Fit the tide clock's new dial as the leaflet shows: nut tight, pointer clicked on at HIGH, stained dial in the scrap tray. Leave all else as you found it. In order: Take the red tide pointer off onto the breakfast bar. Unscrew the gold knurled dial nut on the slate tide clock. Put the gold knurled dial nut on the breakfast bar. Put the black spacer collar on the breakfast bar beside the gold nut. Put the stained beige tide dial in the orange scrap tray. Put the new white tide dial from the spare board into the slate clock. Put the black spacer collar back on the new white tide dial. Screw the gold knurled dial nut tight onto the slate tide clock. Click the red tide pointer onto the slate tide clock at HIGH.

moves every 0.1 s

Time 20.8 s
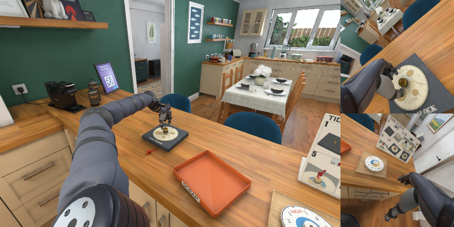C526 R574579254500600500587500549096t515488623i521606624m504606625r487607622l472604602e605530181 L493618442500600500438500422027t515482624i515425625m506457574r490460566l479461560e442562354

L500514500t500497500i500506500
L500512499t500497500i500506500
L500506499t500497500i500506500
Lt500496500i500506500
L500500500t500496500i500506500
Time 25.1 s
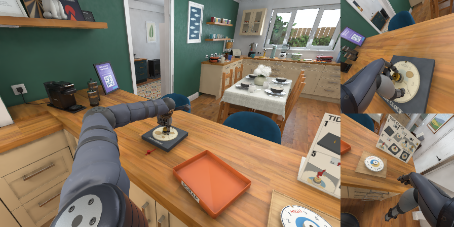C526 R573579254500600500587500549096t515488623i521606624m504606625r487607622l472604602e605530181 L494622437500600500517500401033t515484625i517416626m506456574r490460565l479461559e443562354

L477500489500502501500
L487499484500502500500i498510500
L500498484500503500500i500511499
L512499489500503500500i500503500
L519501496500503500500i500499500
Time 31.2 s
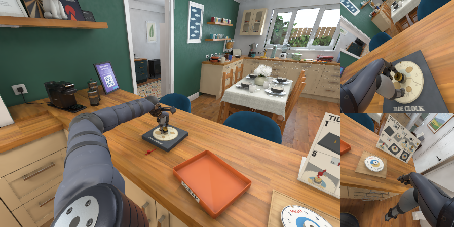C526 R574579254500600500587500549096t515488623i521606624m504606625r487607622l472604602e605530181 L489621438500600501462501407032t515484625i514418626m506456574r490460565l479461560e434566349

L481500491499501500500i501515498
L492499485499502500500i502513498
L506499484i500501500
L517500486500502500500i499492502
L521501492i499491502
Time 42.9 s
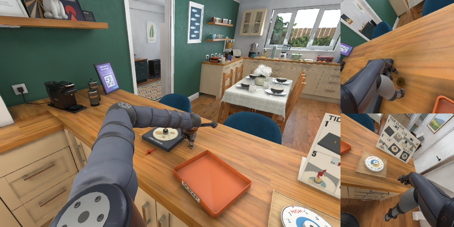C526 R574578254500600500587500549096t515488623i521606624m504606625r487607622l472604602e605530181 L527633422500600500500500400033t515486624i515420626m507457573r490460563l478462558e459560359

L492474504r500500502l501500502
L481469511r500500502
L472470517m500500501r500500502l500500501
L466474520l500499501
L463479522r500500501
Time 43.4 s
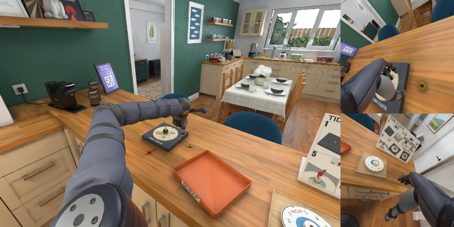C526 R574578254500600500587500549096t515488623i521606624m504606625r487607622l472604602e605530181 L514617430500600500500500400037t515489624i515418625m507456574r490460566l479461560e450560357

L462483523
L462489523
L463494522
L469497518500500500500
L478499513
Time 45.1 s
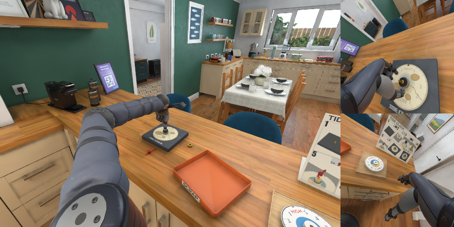C526 R574578254500600500587500549096t515488623i521606624m504606625r487607622l472604602e605530181 L492620442500600500500500400028t515483624i515424625m507456574r490460566l479461560e443562354

L500514500t500497500i500505500
L500508500t500496500i500504500
Lt500496500i500504500
Lt500496500i500504500
Lt500496500i500504500
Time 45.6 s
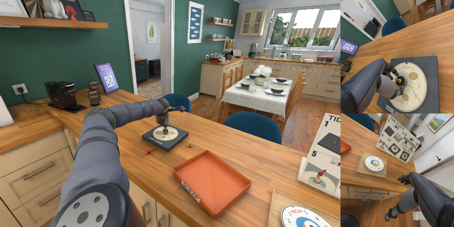C526 R574578254500600500587500549096t515488623i521606624m504606625r487607622l472604602e605530181 L492624443500600500500500400019t515478624i515431625m507456574r490460566l479461560e443563354

Lt500496500i500504500
Lt500496500i500504500
Lt500501500i500501500
Lt500496499i500504499m500500499l500500499
Lt501491498i501508498m500500497r500500497l500500497
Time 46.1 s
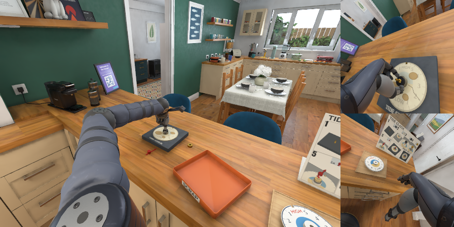C526 R574578254500600500587500549096t515488623i521606624m504606625r487607622l472604602e605530181 L492624443500600500500500400015t515475624i515434625m507456574r490460566l479461560e443563354

Lt501488497i502511497l501500497
L500499500m500500497r500500497
L500492500t500489498i501511497m500500497r500500497l501499497
L500484500m500500497
L500480499m500500497r500500497l500500498
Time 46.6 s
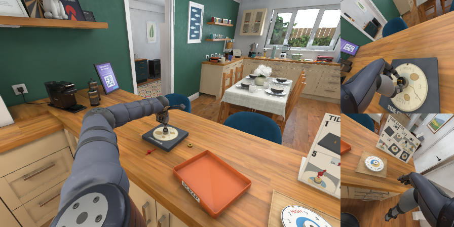C526 R574578254500600500587500549096t515488623i521606624m504606625r487607622l472604602e605530181 L492621443500600500500500400003t515467623i516442623m507456569r490460561l479460555e443563354

L501479499t501494499i501505499m500500497r500500497l500500498
L504480494t500496499i500503500m500500497l500500498
L506484491t499503502i499495503m499500507r500500507l500501506
Lt499503502i499496503
Lt500501502i500499502
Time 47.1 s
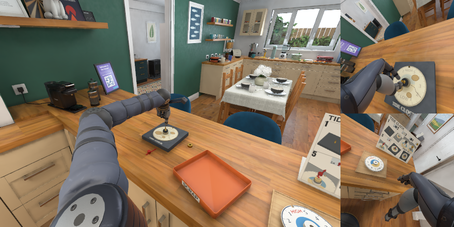C526 R574578254500600500587500549096t515488623i521606624m504606625r487607622l472604602e605530181 L494612440500600500500500400000t515464624i516442625m506456572r490460565l479461558e441562353

Lt500497501i500503501m500500502
L500500500t500496500i500505500
Lt500495500i501506499
L499500501t500505500i499495500
L496504506t500515500i499484500
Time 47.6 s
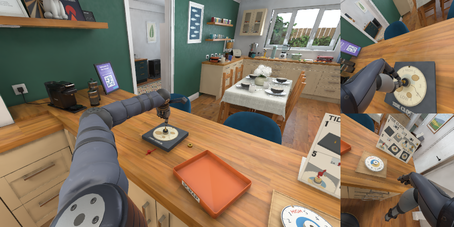C526 R574578254500600500587500549096t515488623i521606624m504606625r487607622l472604602e605530181 L494612441500600500500500400000t515461624i516446626m506456574r490460566l479461560e442562353

L495506509t500523500i499476500
L496504506t500522500i499477500
hold
hold
hold
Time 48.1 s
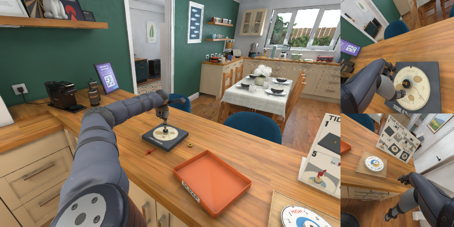C526 R574578254500600500587500549096t515488623i521606624m504606625r487607622l472604602e605530181 L492614443500600500500500400036t515488625i515418626m506456574r490460566l479461560e443562354

hold
hold
hold
hold
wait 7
L500507499t500493500i500504500
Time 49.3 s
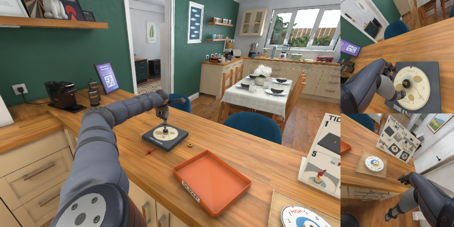C526 R574578254500600500587500549096t515488623i521606624m504606625r487607622l472604602e605530181 L492614443500600500500500400036t515488625i515418626m506456574r490460566l479461560e443562354

L500515499
L500518500t500494500i500505500
L500517500t500496500i500506500
L500516499t500496500i500506500
L501514499t500496500i500507500
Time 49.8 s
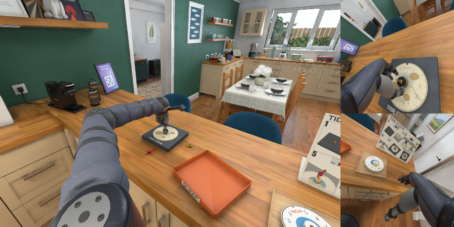C526 R574578254500600500587500549096t515488623i521606624m504606625r487607622l472604602e605530181 L492623443500600500500500400023t515479625i515426626m506457574r490460566l479461560e443563354

L501508499t500496500i500507500
Lt500496500i500507500
Lt500495500i500508500
Lt500495500i501508500
Lt500498500
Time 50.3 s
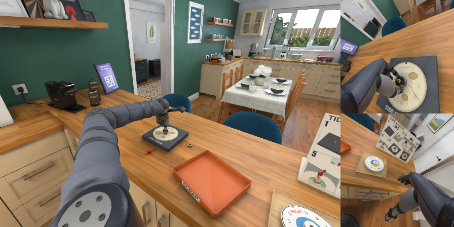C526 R574578254500600500587500549096t515488623i521606624m504606625r487607622l472604602e605530181 L492625443500600500500500400014t515475625i515435627m506457574r490460566l479461560e444563354

Lt500496499i501507498r500500499l500500499
Lt501491497i501510496m500500497r500500497l500500498
Lt501487496i502513495l501500497
Lm500500497r500500497
Lt501488497m500500497r500500497l501499497
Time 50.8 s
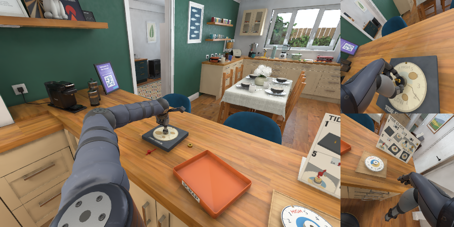C526 R574578254500600500587500549096t515488623i521606624m504606625r487607622l472604602e605530181 L492625443500600500500500400013t515474624i516436625m506456571r490460563l479461557e444563354

L500498500m500500497r500500497
L500492500m500500497r500500497l500500498
L500484500m500500497r500500497l500500498
L500480499
L500479498i501512497m500500497r499499498l500499498
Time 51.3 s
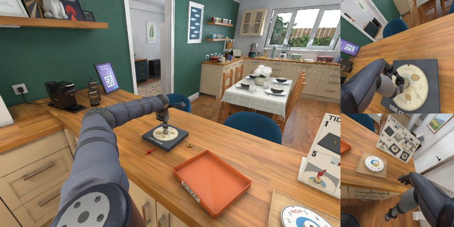C526 R574578254500600500587500549096t515488623i521606624m504606625r487607622l472604602e605530181 L492618442500600500500500400013t515474624i516436625m506456566r491460558l479460553e443563354

L504480494
L509483487m500500497r500499498
L517496475m500499498r500499499l500499499
L525508464
L528514460
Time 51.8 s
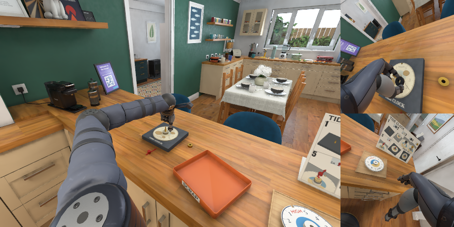C526 R574578254500600500587500549096t515488623i521606624m504606625r487607622l472604602e605530181 L501615430500600501500501400013t515474624i515436626m507455563r490459557l478459551e439563352

L528515460r500499499l500499499
L529516460
L528517461
L522521468
L516526476
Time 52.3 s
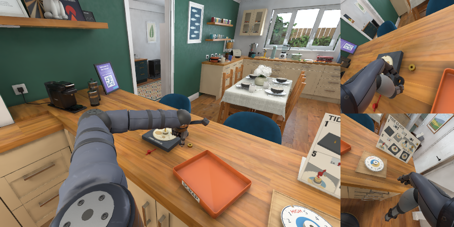C526 R574578254500600500587500549096t515488623i521606624m504606625r487607622l472604602e605530181 L515626410500600500500500400013t515474624i515436626m507455563r490458556l478458551e440563353

L508526487
L503522496
L500516500
L499512500
L500506500
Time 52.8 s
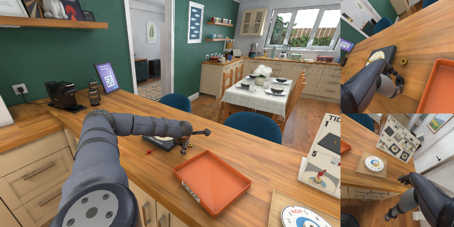C526 R574578254500600500587500549096t515488623i521606624m504606625r487607622l472604602e605530181 L516635408500600500500500400013t515474624i515437626m507455563r490458556l478458551e443564354

hold
L500501500
hold
Lt501491498i501509497r500499500
L500500500t500497499i500503499r500499500
Lt500501500i500499500r500501500
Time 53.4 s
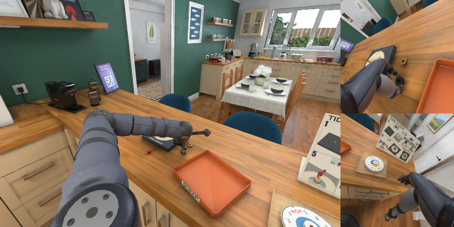C526 R574578254500600500587500549096t515488623i521606624m504606625r487607622l472604602e605530181 L516635408500600500500500400015t515475624i515436626m507455563r490457556l478458551e443564354

Lt500502500i500498500r500501500
Lt500503500i500496500
Lt500504500i500495500
Lt500511500i500484500m500502503r500502503l500502503
Lt500509500i500483499m500502507r500501506
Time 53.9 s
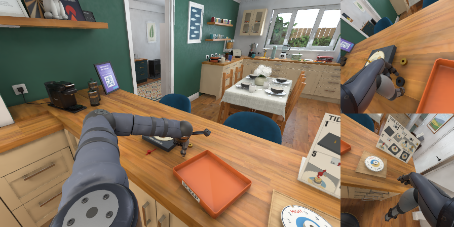C526 R574578254500600500587500549096t515488623i521606624m504606625r487607622l472604602e605530181 L516635408500600500500500400028t515484624i515424626m507457565r491459558l478459552e443564354

Lt500505500i500485499m500501509r500501505l501502506
Li500497500l501501503
L500497500t500504500i500499500m500499504r500500502
L500488500t500505500i500499500r500500502l500500502
L498478503
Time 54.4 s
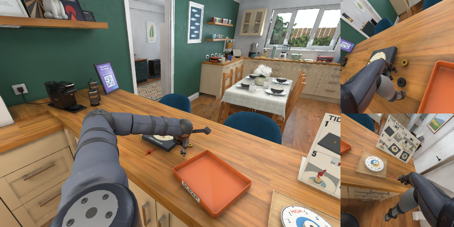C526 R574578254500600500587500549096t515488623i521606624m504606625r487607622l472604602e605530181 L516632408500600500500500400040t515490624i515415625m507456574r491460563l479461557e443564354

L491472512r500500502
L483469523m500500501r500500502l500500502
L478471531
L475476535r500500501
L474481538
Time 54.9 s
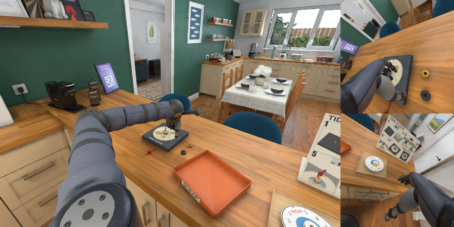C526 R574578254500600500587500549096t515488623i521606624m504606625r487607622l472604602e605530181 L506617423500600500500500400041t515492624i515414625m507456574r491460565l478461559e439563352

L473486539500500500500
L474491538
L476496535
L481498527
L487499517
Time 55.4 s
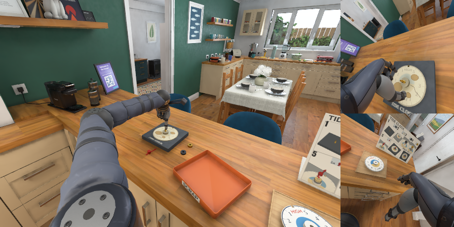C526 R574578254500600500587500549096t515488623i521606624m504606625r487607622l472604602e605530181 L493614441500600499500499400041t515492624i515414625m507456574r491460565l478461559e442563353

L494499508
hold
L500500500
hold
hold
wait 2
